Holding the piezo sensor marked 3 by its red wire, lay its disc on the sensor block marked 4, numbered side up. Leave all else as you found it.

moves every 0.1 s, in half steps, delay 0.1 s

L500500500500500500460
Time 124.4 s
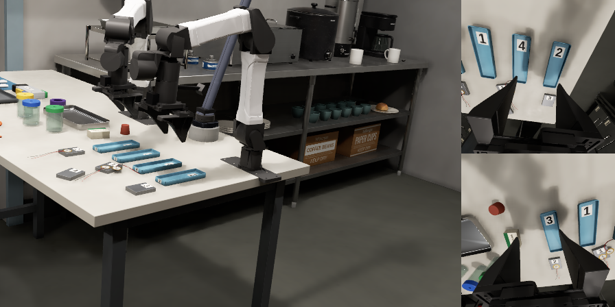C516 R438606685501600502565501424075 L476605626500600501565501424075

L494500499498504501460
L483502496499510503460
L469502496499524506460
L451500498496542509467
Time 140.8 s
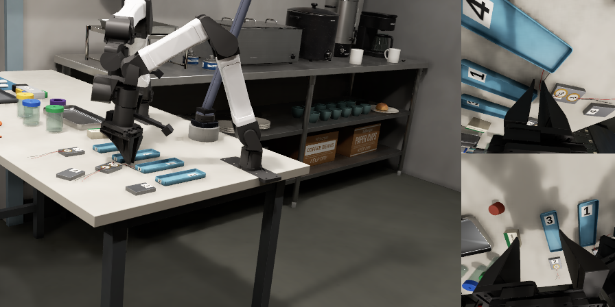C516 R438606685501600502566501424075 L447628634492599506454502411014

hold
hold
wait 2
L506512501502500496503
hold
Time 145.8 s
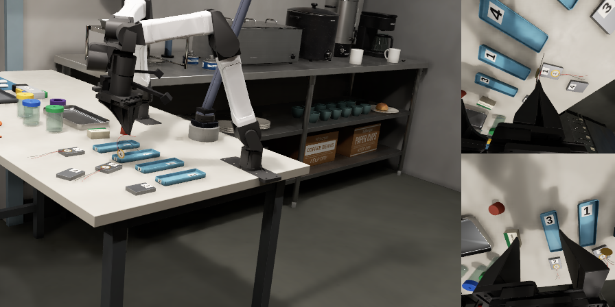C516 R438606685501600502566501424075 L445606628493600507454503411000

L500500493501500497500
L496498486497500499500
L481496474492500503500
L466496462488500507500
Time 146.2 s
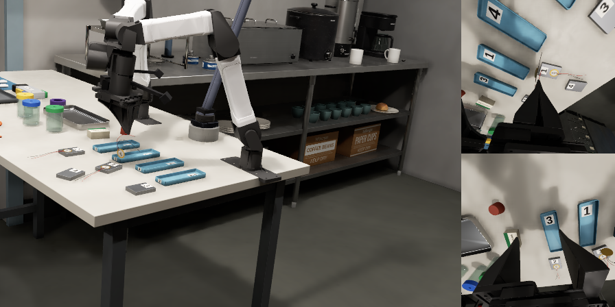C516 R438606685501600502566501424075 L445606627493600505454502411000

L449496442483500511500
L438498425477500512500
L426500410471502514500
L422504403469502515500
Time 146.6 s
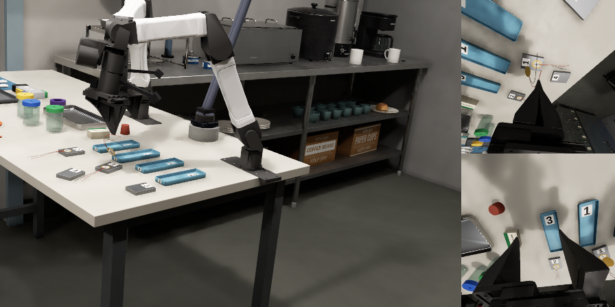C516 R438606685501600502566501424075 L436605617486599494454488412000

L423506402469500515500
L432508411473500513500
L442510428477500512500
L456512445482500509500
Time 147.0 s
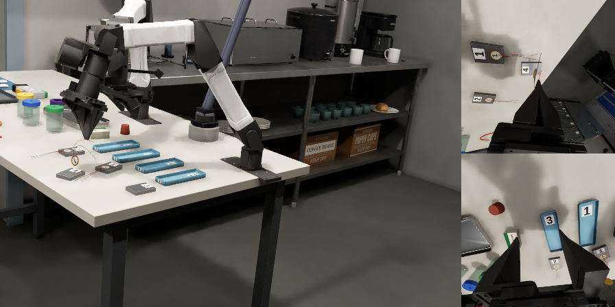C516 R438606685501600502565501424075 L422605600478594476456468416000

L475518464
L488524477494500499500
L495522484
L495518489
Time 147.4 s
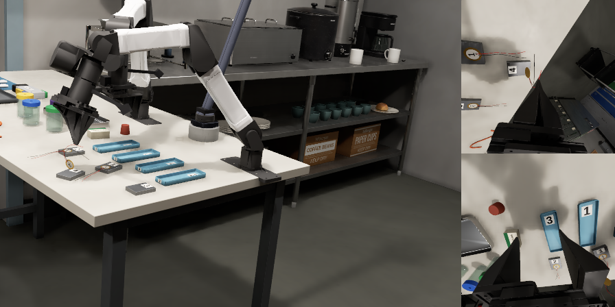C516 R438606685501600502566501424075 L419608596476593471456463418000

hold
hold
hold
hold
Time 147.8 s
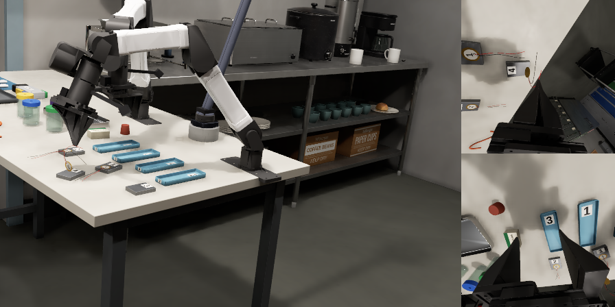C516 R438606685501600502566501424075 L418608596476592471456463418000

hold
hold
hold
hold
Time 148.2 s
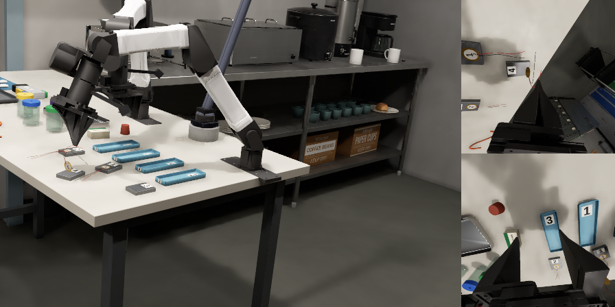C516 R438606685501600502566501424075 L418608596476592471456463418000

hold
hold
L496510490
L494508490498500501500
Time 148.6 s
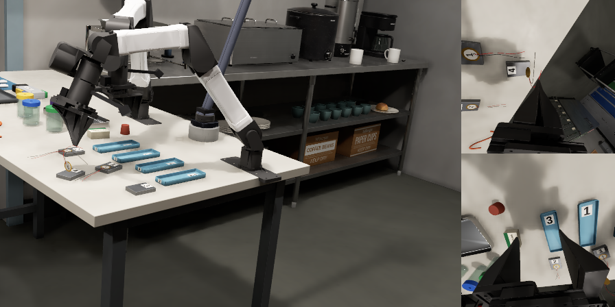C516 R438606685501600502565501424075 L418608596476592471456463418000

L494514494499500498500
L497522502
L498512504498500501500
L497500507498498504500
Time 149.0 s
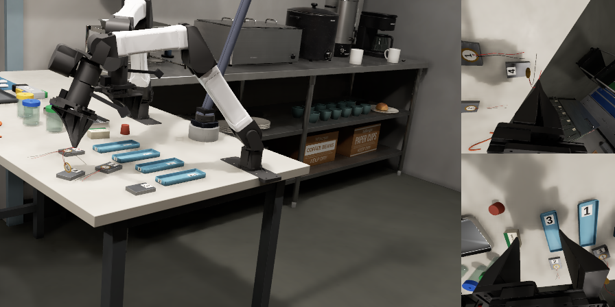C516 R438606685501600502566501424075 L418609596476592471456463418000

L504494517
L506494525
L510496531
L510496534
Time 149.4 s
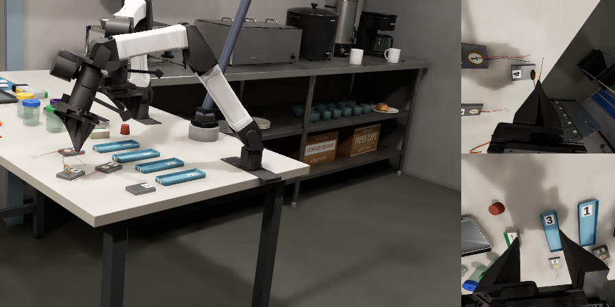C516 R438606685501600502566501424075 L419612599477593471456464418000

L513502535495500508500
L511510533
L510520531
L508526528
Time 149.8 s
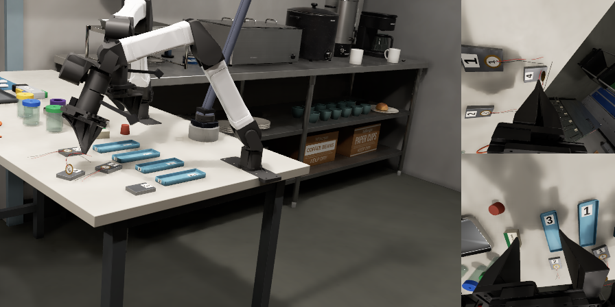C516 R438606685501600502565501424075 L422616605475592470456462419000

L506526525
L505524518
L502530515498500501500
L505536511499500498500
